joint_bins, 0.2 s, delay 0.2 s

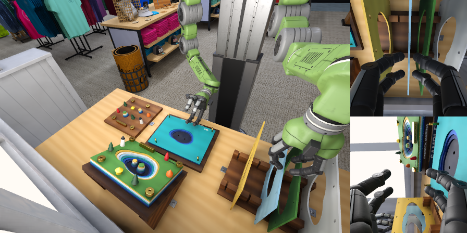R joints -54 -13 -11 96 60 62 95, 455 -11 123, 100 6 0, 0 0 -100, 61, tips 19 -38 147, 18 39 147, -18 38 147, -18 -39 147. L joints 16 15 57 39 121 146 16, 574 337 230, 0 -1 -100, 0 100 -1, 14, tips 18 15 146, 18 -15 147, -18 -14 146, -18 15 146. Torso joints 836. Base. Camera 873 235 622, -55 -44 -71, -54 83 -10

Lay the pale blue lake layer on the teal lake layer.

128 128 128 128 128 128 128 124 128 128 128 128 128 128 128 128 128 128 128 128 128 129 118 133 135 119 135 28 128 128 128 128 128 128 128 128 128 128 128 128 128 128 128 128
